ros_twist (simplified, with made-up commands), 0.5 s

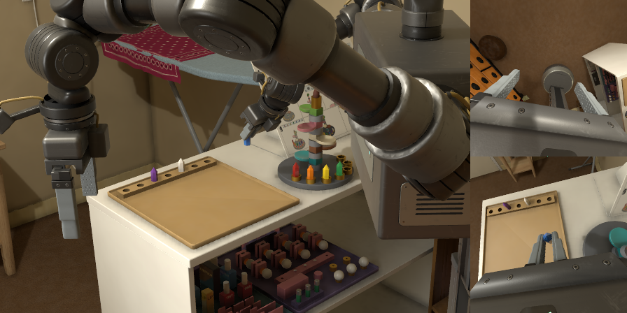R 335 -646 943, 44 -47 -77, -73 -69 0, 14. L 547 285 1221, 0 0 -100, 0 -100 0, 110. Camera 310 1188 1688, 3 -91 -40, -100 -2 -3

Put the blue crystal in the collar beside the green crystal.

right_twist: {linear: {x: -0.265, y: -0.024, z: 0.038}, angular: {x: 0.00, y: 0.00, z: 0.04}}
right_gripper: {position: 0.000}
left_twist: {linear: {x: 0.000, y: 0.000, z: 0.000}, angular: {x: 0.00, y: 0.00, z: 0.00}}
left_gripper: {position: 0.110}
